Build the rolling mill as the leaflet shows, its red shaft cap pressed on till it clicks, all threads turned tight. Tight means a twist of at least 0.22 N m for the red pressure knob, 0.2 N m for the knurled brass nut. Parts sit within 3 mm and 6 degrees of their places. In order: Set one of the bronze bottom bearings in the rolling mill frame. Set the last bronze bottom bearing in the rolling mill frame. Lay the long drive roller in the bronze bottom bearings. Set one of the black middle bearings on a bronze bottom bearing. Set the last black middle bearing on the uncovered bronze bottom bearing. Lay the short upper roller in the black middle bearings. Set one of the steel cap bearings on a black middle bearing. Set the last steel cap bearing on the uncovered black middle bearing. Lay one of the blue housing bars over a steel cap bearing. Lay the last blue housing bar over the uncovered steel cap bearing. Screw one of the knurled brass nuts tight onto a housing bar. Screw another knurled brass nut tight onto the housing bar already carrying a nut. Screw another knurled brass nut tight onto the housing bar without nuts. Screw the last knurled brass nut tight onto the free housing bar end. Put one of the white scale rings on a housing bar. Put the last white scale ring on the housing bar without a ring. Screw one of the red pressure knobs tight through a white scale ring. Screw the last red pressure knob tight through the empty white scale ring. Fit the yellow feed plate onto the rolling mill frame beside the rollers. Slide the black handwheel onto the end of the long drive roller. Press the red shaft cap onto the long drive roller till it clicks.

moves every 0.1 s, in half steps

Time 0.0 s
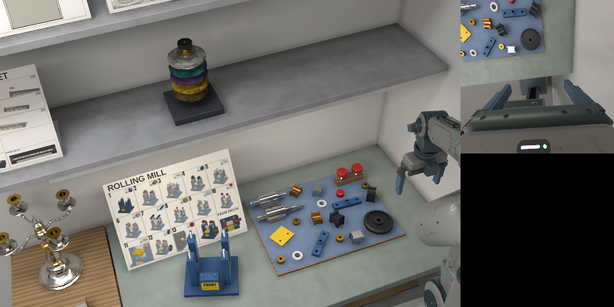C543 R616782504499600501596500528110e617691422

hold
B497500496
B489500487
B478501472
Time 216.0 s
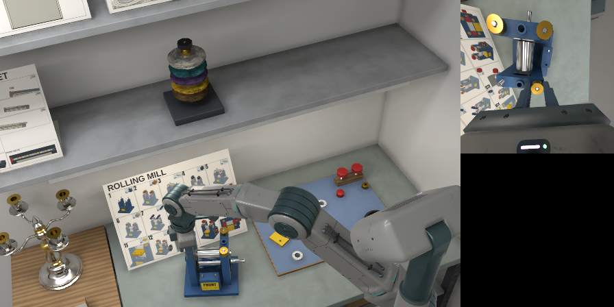C543 R449813477499600500520500402024e521724435

R500500500500500500510
R500500500500500500506
hold
hold
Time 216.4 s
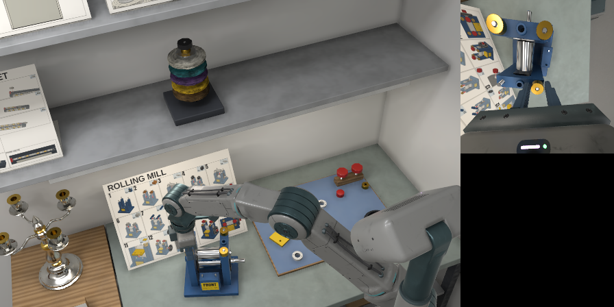C543 R449813477499600500520500402030e521724435

R500500498500492500500
R500500500500454500500
R500500500500412500500
R502500502500388500500
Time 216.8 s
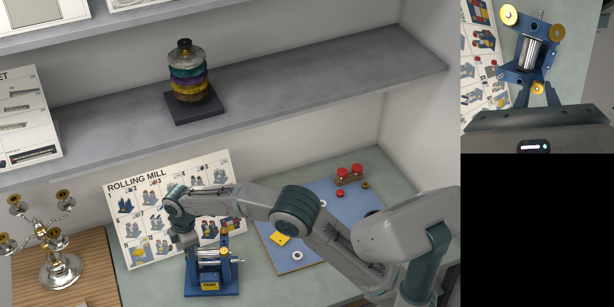C543 R449813477499600500548500412030e522724437

R502500500500384500500
R500498498500382500500
R500498500500382500500
R500500500500382500500
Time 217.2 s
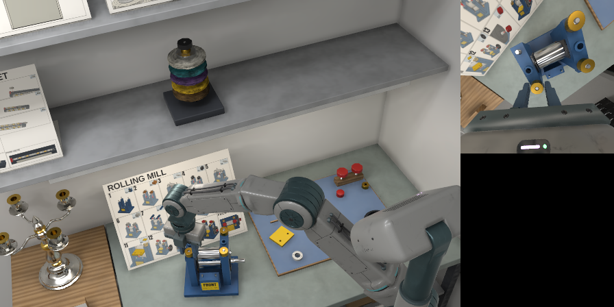C543 R449813477499600500594501465030e525723442

R502500500500382498500
R500500500500382498500
R500498500498382500500
R500500500498382500500
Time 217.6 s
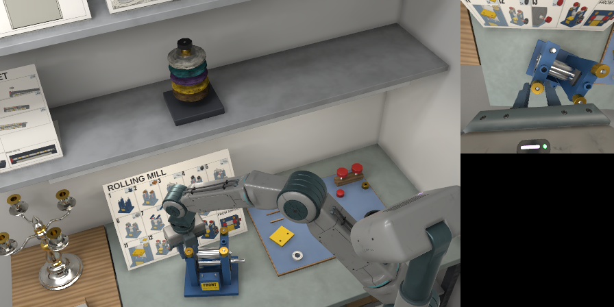C543 R449813477500600500590500544030e527724448

R502500500500382500500
R500500500500382500500
R500500500500382500500
R500500500500382500500
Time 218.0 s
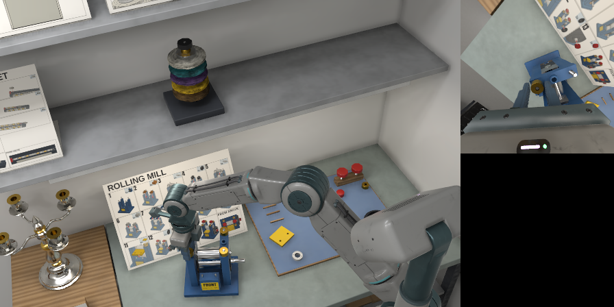C543 R449813477499600500528500596030e529725453

R500500500500382498500
R500500500500382498500
R500500500500382500500
R502500500500382500500
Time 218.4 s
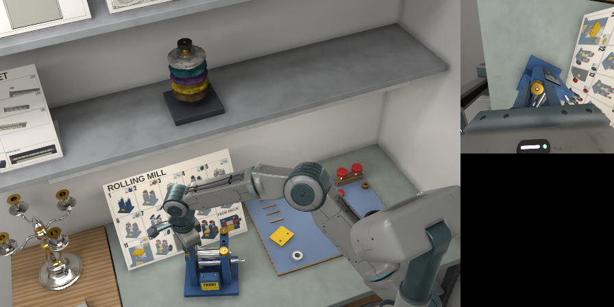C543 R449813477500600500441500580030e531727459

R502498500500382500500
R500500500500382500500e511520535
R500502500498382500500
R502500500500382500500
